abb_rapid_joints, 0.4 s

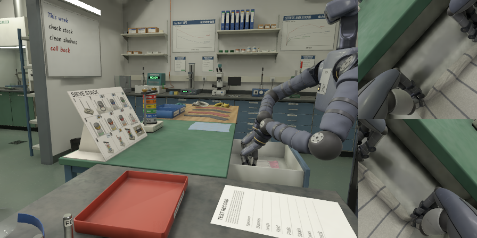R joints 57 37 -98 112 28 -68 78, 414 -89 716, -21 -4 -98, 96 21 -21, 0, tips 13 39 125, 20 50 126, 3 50 126, -12 47 122, -27 49 110. L joints 28 35 -63 113 20 -77 53, 414 102 716, -20 4 -98, -96 20 21, 0, tips 15 -40 125, 21 -52 126, 5 -50 127, -13 -47 122, -28 -49 110. Torso joints 673. Base. Camera 469 1260 1150, 25 -95 -18, -97 -26 1
T_ROB_R: MoveAbsJ [56.5,36.9,-98.3,111.7,28.4,-68.1,77.5], vmax, fine, tool0;
T_ROB_R: g_MoveTo 0.0;
T_ROB_R: Set_thumb [13.4,39.0,125.0];
T_ROB_R: Set_index [20.4,50.2,125.6];
T_ROB_R: Set_middle [2.7,50.0,125.7];
T_ROB_R: Set_ring [-12.4,46.7,121.9];
T_ROB_R: Set_little [-27.2,48.8,109.5];
T_ROB_L: MoveAbsJ [27.6,35.4,-63.4,112.6,20.3,-77.2,53.5], vmax, fine, tool0;
T_ROB_L: g_MoveTo 0.0;
T_ROB_L: Set_thumb [15.2,-40.2,125.3];
T_ROB_L: Set_index [21.2,-52.2,126.1];
T_ROB_L: Set_middle [5.1,-50.4,127.1];
T_ROB_L: Set_ring [-12.8,-46.6,122.0];
T_ROB_L: Set_little [-27.9,-49.4,109.7];
Set_torso [673.1];
Set_base [0.0,0.0,0.0];

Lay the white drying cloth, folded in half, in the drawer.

T_ROB_R: MoveAbsJ [56.5,36.7,-98.2,111.0,28.5,-67.7,77.3], vmax, fine, tool0;
T_ROB_R: Set_thumb [19.4,76.4,105.6];
T_ROB_R: Set_index [19.1,29.0,115.7];
T_ROB_R: Set_middle [4.7,39.8,120.3];
T_ROB_R: Set_ring [-12.4,47.4,121.9];
T_ROB_R: Set_little [-27.1,49.2,109.1];
T_ROB_L: MoveAbsJ [27.7,35.2,-63.2,111.7,20.4,-76.7,53.1], vmax, fine, tool0;
T_ROB_L: Set_thumb [19.9,-78.7,104.9];
T_ROB_L: Set_index [19.2,-31.0,116.0];
T_ROB_L: Set_middle [4.7,-36.9,119.2];
T_ROB_L: Set_ring [-12.8,-46.5,122.0];
T_ROB_L: Set_little [-27.8,-49.4,109.7];
